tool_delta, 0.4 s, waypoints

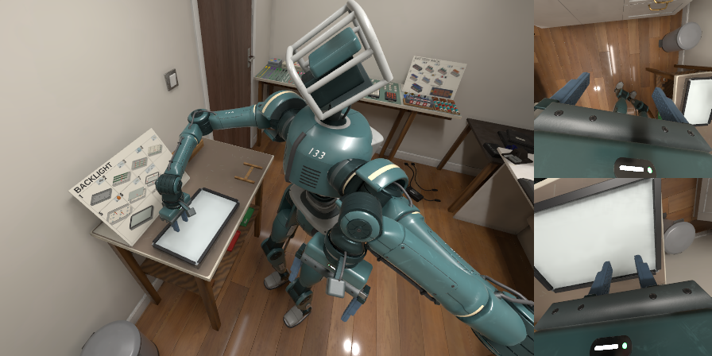R -282 768 537, -1 100 -1, -38 -1 -92, 40. L 132 498 191, -14 97 -19, -79 0 61, 110. Base. Camera 884, 4 69 72, 100 -5 0

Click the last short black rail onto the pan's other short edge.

R467361480501501500500 L500500500
